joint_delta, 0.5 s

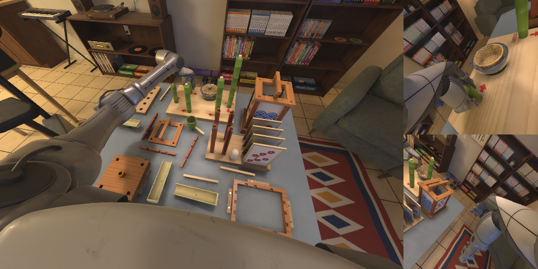R joints 8 93 30 128 96 -86 33, 472 -440 416, 0 0 -100, 99 17 0, 104, tips 9 -10 133, 25 112 135, 6 113 135, -11 113 131. L joints 54 35 -36 65 66 -61 -15, 818 237 67, 1 -2 -100, -77 64 -2, 21, tips 15 -31 134, 25 -68 136, 6 -68 135, -11 -63 131. Torso joints 690. Base. Head 12 55. Camera 126 14 597, 56 12 -82, 21 -98 0

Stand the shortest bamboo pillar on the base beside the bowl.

R501501497499500502500500t500500500i500500500m500500500r500500500 L499497499494500505496485t500488496i498508497m500504498r500500500 B500500500 E500500
